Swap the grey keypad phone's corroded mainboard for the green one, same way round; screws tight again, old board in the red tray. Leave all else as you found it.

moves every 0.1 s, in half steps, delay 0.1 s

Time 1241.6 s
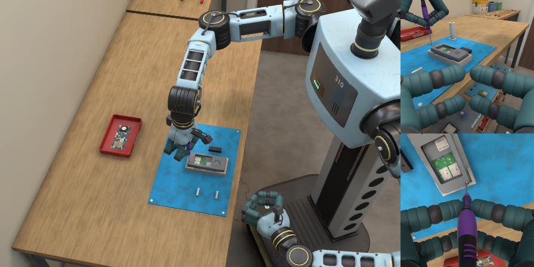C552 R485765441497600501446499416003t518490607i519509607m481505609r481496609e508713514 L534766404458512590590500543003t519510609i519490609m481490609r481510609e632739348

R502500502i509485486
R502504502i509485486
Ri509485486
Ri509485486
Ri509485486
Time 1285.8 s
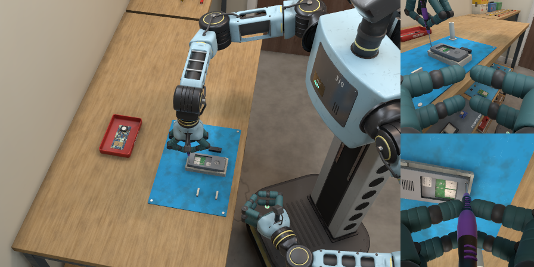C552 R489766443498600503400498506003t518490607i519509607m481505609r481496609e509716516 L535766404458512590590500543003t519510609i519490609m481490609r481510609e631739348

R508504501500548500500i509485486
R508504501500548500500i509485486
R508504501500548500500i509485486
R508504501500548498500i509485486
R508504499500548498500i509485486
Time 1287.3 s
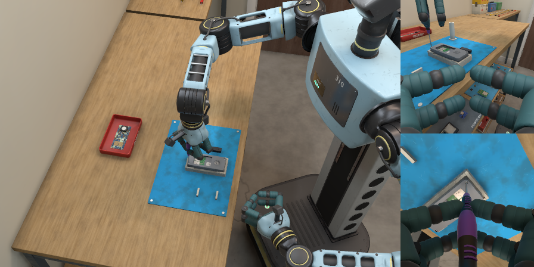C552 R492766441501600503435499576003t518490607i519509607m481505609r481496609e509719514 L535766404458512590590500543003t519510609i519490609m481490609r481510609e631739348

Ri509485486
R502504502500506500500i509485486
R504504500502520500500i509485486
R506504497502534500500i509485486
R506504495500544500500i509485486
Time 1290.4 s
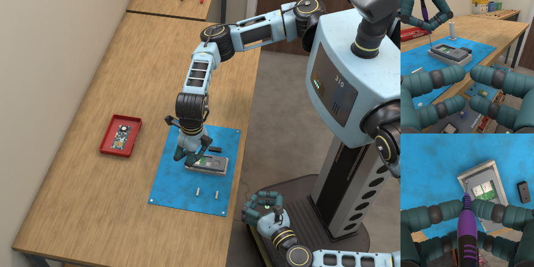C552 R493766435503600500562499578003t518490607i519509607m481505609r481496609e510722509 L535766404458512590590500543003t519510609i519490609m481490609r481510609e631739348

R496504498498548498500i509485486
R496504498498548498500i509485486
R496504498500548500500i509485486
R496504498500548500500i509485486
R496504498500546500500i509485486
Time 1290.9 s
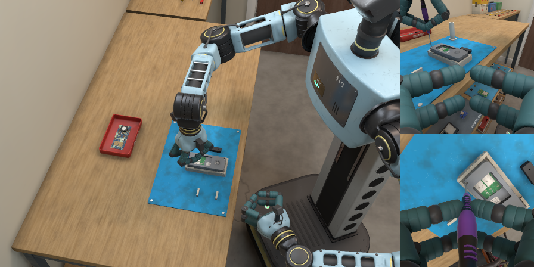C552 R492766434503600499584499554003t518490607i519509607m481505609r481496609e511723508 L535766404458512590590500543003t519510609i519490609m481490609r481510609e631739348

R496504500500536500500i509485486
Ri509485486
Ri509485486
Ri509485486
Ri509485486
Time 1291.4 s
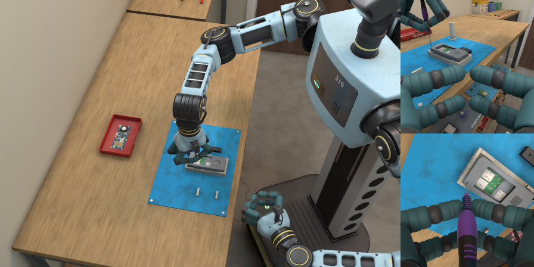C552 R491766434502600498592499540003t518490607i519509607m481505609r481496609e511723508 L535766404458512590590500543003t519510609i519490609m481490609r481510609e631739348

Ri509485486
R500504502498506498500i509485486
R498504502498520498500i509485486
R496504500498534500500i509485486
R494504501500544500500i509485486
R494504501500548500500i509485486
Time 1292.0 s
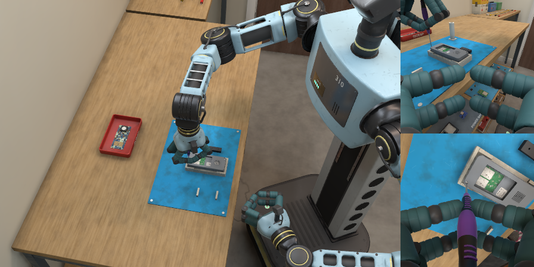C552 R490766434502600498596499526003t518490607i519509607m481505609r481496609e511723508 L535766404458512590590500543003t519510609i519490609m481490609r481510609e631739348

R494504501500548500500i509485486
R494504503500548500500i509485486
R494504503500548500500i509485486
R492504503498548500500i509485486
R492504503498548500500i509485486
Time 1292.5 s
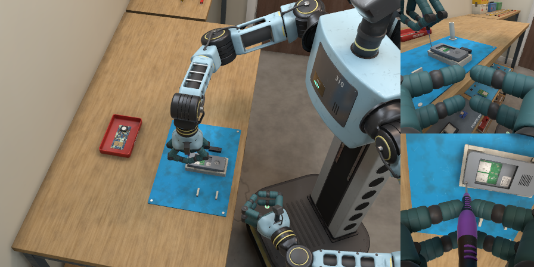C552 R489766433501600497600499494003t518490607i519509607m481505609r481496609e511724507 L535766404458512590590500543003t519510609i519490609m481490609r481510609e631739348

R492504505498548500500i509485486
R494504505500548500500i509485486
R494504505500548500500i509485486
R494504505500548500500i509485486
R494504505498542500500i509485486
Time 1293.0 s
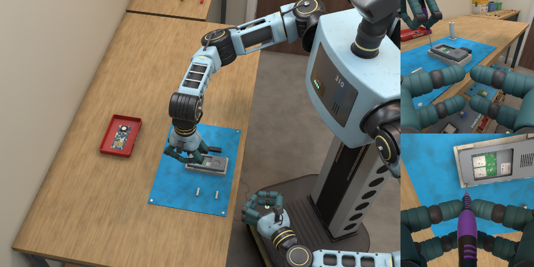C552 R487766434500600497592499462003t518490607i519509607m481505609r481496609e511725507 L535766404458512590590500543003t519510609i519490609m481490609r481510609e631739348

R496504504498528500500i509485486
Ri509485486
Ri509485486
R500504502500502500500i509485486
Ri509485486
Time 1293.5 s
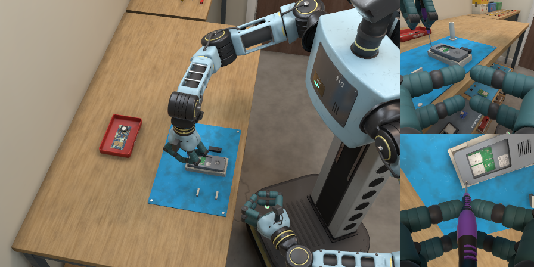C552 R487766434499600497587499451003t518490607i519509607m481505609r481496609e512725507 L535766404458512590590500543003t519510609i519490609m481490609r481510609e631739348

Ri509485486
R500504504500502500500i509485486
R500504504500514500500i509485486
R499504506498528500500i509485486
R497504506498540500500i509485486
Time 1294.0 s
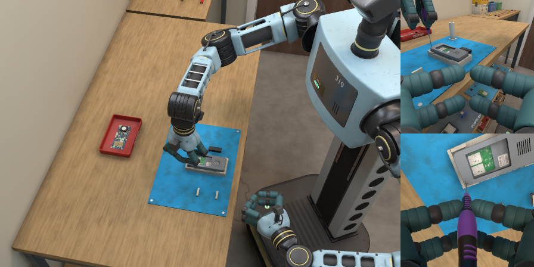C552 R486766434499600497584499446003t518490607i519509607m481505609r481496609e512725507 L535766404458512590590500543003t519510609i519490609m481490609r481510609e631739348

R495504507498546500500i509485486
R495504509500548500500i509485486
R495504509500548500500i509485486e504514498
R497504508500548500500i509485486
R497504508500548500500i509485486
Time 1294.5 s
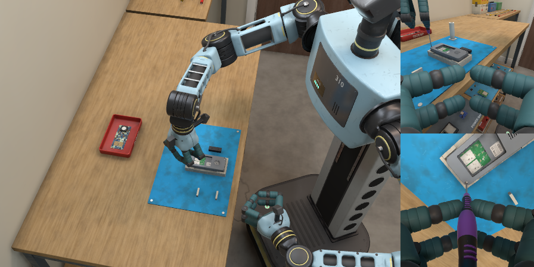C552 R485766435499600497562499422003t518490607i519509607m481505609r481496609e512727507 L535766404458512590590500543003t519510609i519490609m481490609r481510609e631739348

R497502508500548500500i509485486
R497504508500548500500i509485486
R499504510500548500500i509485486
R499504510500548502500i509485486
R499502510500548502500i509485486
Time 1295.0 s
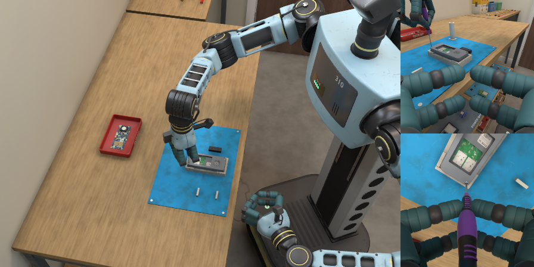C552 R485766436498600498534499406003t518490607i519509607m481505609r481496609e512728507 L535766404458512590590500543003t519510609i519490609m481490609r481510609e632739348

R499502510500546500500i509485486
R499504508500536500500i509485486
R501504506i509485486
Ri509485486
Ri509485486
